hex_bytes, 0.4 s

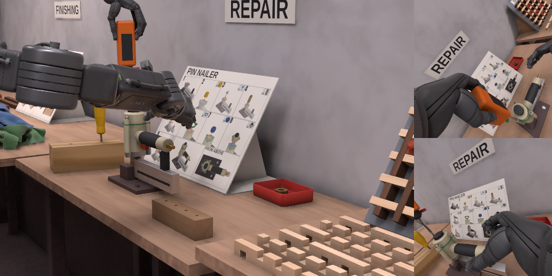R -92 226 1456, -49 47 74, 83 0 55, 71, tips 13 -3 105, 17 81 106, 4 81 105, -11 82 102, -23 82 89. L -193 59 1639, 1 100 1, -99 1 -16, 36, tips 14 -12 105, 20 -61 106, 4 -60 105, -10 -59 101, -24 -55 92. Base. Camera 422, 0 19 98, 100 0 0

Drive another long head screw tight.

8057F87FF8008008001DA80080080080080080080080080080080080080080080080B8068C67FF7FF81ABF0800800800800800800800800800800800800800800800800800800
